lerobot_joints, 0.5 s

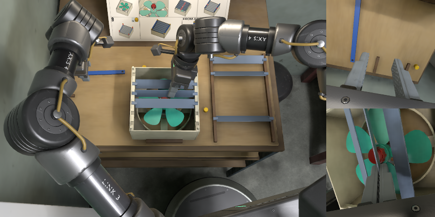R joints 108 -11 -115 67 -47 48 -69, 501 134 132, -32 34 -89, 88 -24 -41, 1. L joints 126 28 -139 77 -68 37 -152, 605 368 197, 0 0 -100, -97 24 0, 37. Torso joints 726. Base. Camera 168 260 1045, 30 -9 -95, -25 -97 1
{"right_j1.pos": 108.2, "right_j2.pos": -10.9, "right_j3.pos": -114.9, "right_j4.pos": 66.6, "right_j5.pos": -47.2, "right_j6.pos": 48.3, "right_j7.pos": -68.9, "right_grip.pos": 1, "left_j1.pos": 126.4, "left_j2.pos": 27.7, "left_j3.pos": -139.4, "left_j4.pos": 76.5, "left_j5.pos": -68.1, "left_j6.pos": 37.5, "left_j7.pos": -151.7, "left_grip.pos": 33, "t1.pos": 725.9, "forward.pos": 0.0, "left.pos": 0.0, "turn_left.pos": 0.0}

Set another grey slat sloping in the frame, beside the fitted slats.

{"right_j1.pos": 108.6, "right_j2.pos": -11.1, "right_j3.pos": -115.2, "right_j4.pos": 65.9, "right_j5.pos": -47.3, "right_j6.pos": 49.2, "right_j7.pos": -69.2, "right_grip.pos": 11, "left_j1.pos": 126.4, "left_j2.pos": 27.7, "left_j3.pos": -139.4, "left_j4.pos": 76.5, "left_j5.pos": -68.1, "left_j6.pos": 37.5, "left_j7.pos": -151.7, "left_grip.pos": 33, "t1.pos": 726.0, "forward.pos": 0.1, "left.pos": 0.0, "turn_left.pos": 0.0}
